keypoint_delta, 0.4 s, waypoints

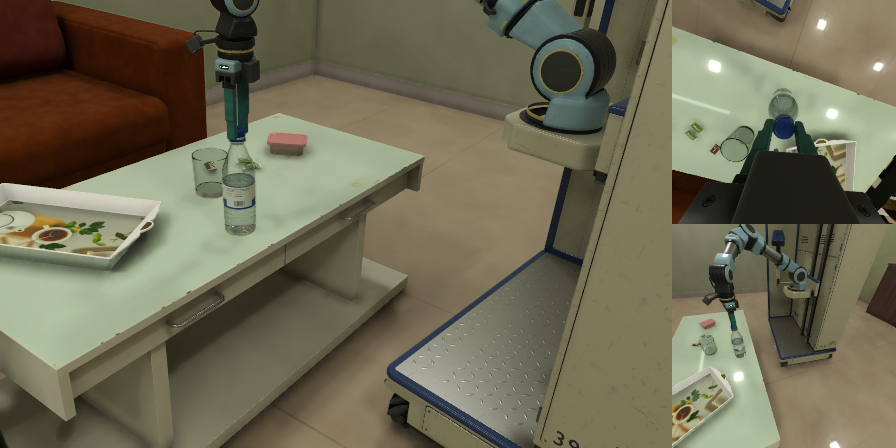R -162 412 1138, 1 100 0, -37 1 -93, 30. Camera 630, 3 47 88, 100 -6 0

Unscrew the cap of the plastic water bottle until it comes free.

R501488501485501470508500526
